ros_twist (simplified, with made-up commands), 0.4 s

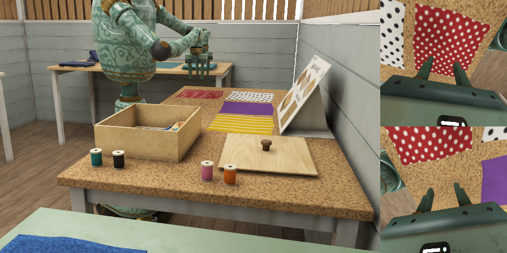R 390 -29 929, 1 -1 -100, 100 1 1, 50. L 389 150 929, 1 0 -100, -100 0 -1, 50. Base. Camera 765 -1806 1202, -21 93 -29, 97 22 0

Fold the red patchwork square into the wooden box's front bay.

right_twist: {linear: {x: -0.016, y: 0.143, z: -0.095}, angular: {x: 0.00, y: 0.00, z: 0.00}}
right_gripper: {position: 0.050}
left_twist: {linear: {x: -0.020, y: 0.142, z: -0.097}, angular: {x: 0.01, y: -0.01, z: 0.03}}
left_gripper: {position: 0.050}
cmd_vel: {linear: {x: 0.000, y: 0.000}, angular: {z: 0.000}}
